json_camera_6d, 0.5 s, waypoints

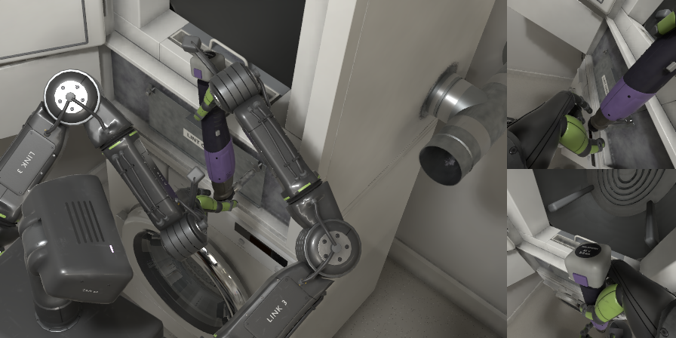R -83 -112 1551, -51 42 75, 55 -52 66, 32, tips 15 20 124, 21 65 125, 5 69 126, -12 71 121, -27 87 110. L -68 57 1631, 64 -7 77, 75 27 -60, 35, tips 15 -12 125, 15 -81 125, 7 -43 74, -10 -40 66, -22 -39 60. Base. Camera 1583, 8 -62 -78
{"right": {"position": [-0.083, -0.112, 1.551], "rotation": [-0.665, -0.746, -0.033, 0.546, -0.516, 0.660], "gripper": 0.032, "thumb": [0.015, 0.020, 0.124], "index": [0.021, 0.065, 0.125], "middle": [0.005, 0.069, 0.126], "ring": [-0.012, 0.071, 0.121], "little": [-0.027, 0.087, 0.110]}, "left": {"position": [-0.068, 0.057, 1.631], "rotation": [0.166, -0.959, -0.231, 0.751, 0.275, -0.601], "gripper": 0.035, "thumb": [0.015, -0.012, 0.125], "index": [0.015, -0.081, 0.125], "middle": [0.007, -0.043, 0.074], "ring": [-0.010, -0.040, 0.066], "little": [-0.022, -0.039, 0.060]}, "base": [0.000, 0.000, 0.000]}

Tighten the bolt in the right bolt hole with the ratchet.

{"right": {"position": [-0.081, -0.112, 1.548], "rotation": [-0.667, -0.745, -0.024, 0.550, -0.514, 0.659], "gripper": 0.017, "thumb": [0.017, 0.040, 0.119], "index": [0.021, 0.062, 0.125], "middle": [0.005, 0.055, 0.121], "ring": [-0.012, 0.066, 0.120], "little": [-0.028, 0.090, 0.109]}, "left": {"position": [-0.059, 0.056, 1.641], "rotation": [0.165, -0.958, -0.233, 0.749, 0.276, -0.602], "gripper": 0.035, "thumb": [0.015, -0.012, 0.125], "index": [0.015, -0.082, 0.126], "middle": [0.006, -0.043, 0.074], "ring": [-0.010, -0.040, 0.065], "little": [-0.021, -0.039, 0.059]}, "base": [0.000, 0.000, 0.000]}
